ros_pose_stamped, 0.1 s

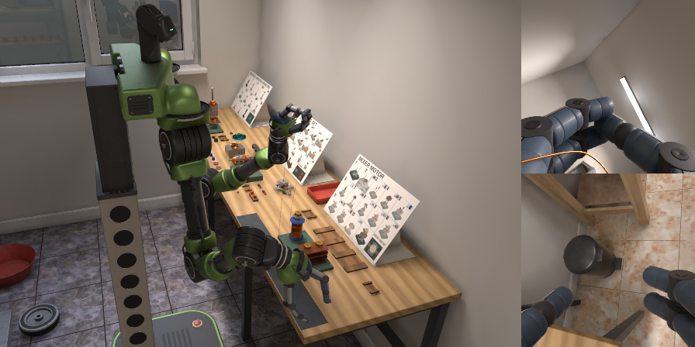R 309 -648 276, 37 -44 -82, -93 -21 -31, 55, tips 0 -37 146, 12 36 147, -12 36 147. L 450 -215 621, 26 -76 60, -54 41 74, 0, tips 0 -2 142, 12 -4 145, -12 -4 145. Base. Camera -110 -1357 1074, 31 83 -47, 94 -34 3
right_pose: {position: {x: 0.3092, y: -0.6481, z: 0.2760}, orientation: {x: 0.719, y: -0.626, z: 0.297, w: 0.047}}
right_gripper: {position: 0.0551}
right_thumb: {thumb_x: 0.0000, thumb_y: -0.0367, thumb_z: 0.1457}
right_index: {index_x: 0.0115, index_y: 0.0355, index_z: 0.1470}
right_middle: {middle_x: -0.0115, middle_y: 0.0355, middle_z: 0.1467}
left_pose: {position: {x: 0.4499, y: -0.2155, z: 0.6209}, orientation: {x: 0.445, y: -0.013, z: 0.312, w: 0.839}}
left_gripper: {position: 0.0000}
left_thumb: {thumb_x: 0.0000, thumb_y: -0.0019, thumb_z: 0.1425}
left_index: {index_x: 0.0115, index_y: -0.0041, index_z: 0.1452}
left_middle: {middle_x: -0.0115, middle_y: -0.0041, middle_z: 0.1451}
base: {forward: 0.0000, left: 0.0000, turn_left: 0.000}

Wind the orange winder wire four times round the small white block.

right_pose: {position: {x: 0.3093, y: -0.6482, z: 0.2759}, orientation: {x: 0.719, y: -0.626, z: 0.297, w: 0.046}}
right_gripper: {position: 0.0550}
right_thumb: {thumb_x: 0.0000, thumb_y: -0.0371, thumb_z: 0.1460}
right_index: {index_x: 0.0115, index_y: 0.0352, index_z: 0.1469}
right_middle: {middle_x: -0.0115, middle_y: 0.0354, middle_z: 0.1467}
left_pose: {position: {x: 0.4511, y: -0.2119, z: 0.6460}, orientation: {x: 0.438, y: -0.008, z: 0.320, w: 0.840}}
left_thumb: {thumb_x: 0.0000, thumb_y: -0.0182, thumb_z: 0.1322}
left_index: {index_x: 0.0115, index_y: 0.0102, index_z: 0.1382}
left_middle: {middle_x: -0.0115, middle_y: 0.0102, middle_z: 0.1380}
